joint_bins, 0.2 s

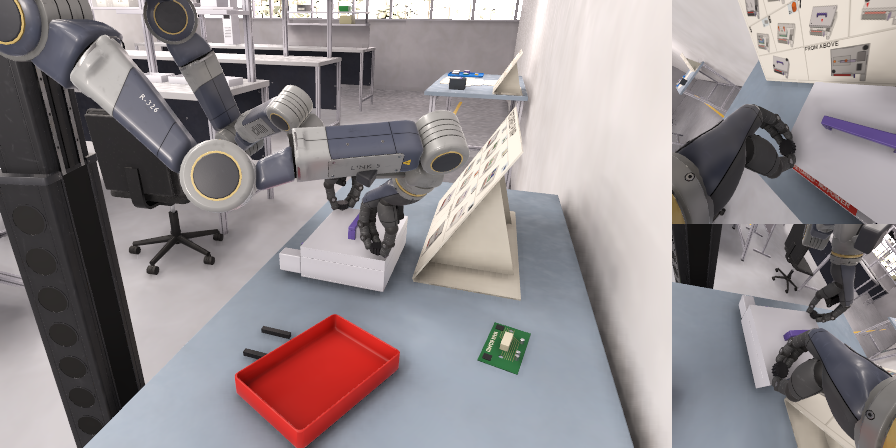R joints 6 54 -26 43 56 -105 -105, 530 -90 86, 0 0 -100, -54 84 0, 21, tips 15 29 124, 24 65 125, 6 65 125, -10 42 56, -22 42 51. L joints 21 25 -66 101 -14 -105 78, 455 109 87, 0 0 -100, -78 -62 0, 21, tips 14 -27 124, 24 -63 125, 5 -64 125, -10 -42 56, -22 -42 51. Torso joints 680. Base. Camera 501 -794 447, -6 91 -42, 100 7 1

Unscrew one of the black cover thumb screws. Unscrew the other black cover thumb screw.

139 97 140 178 115 154 199 69 128 127 128 128 130 128 128 130 128 128 128 128 128 128 128 189 113 96 149 147 180 44 70 128 130 128 128 126 128 128 126 128 128 128 128 128 128 128 129 128 128 128
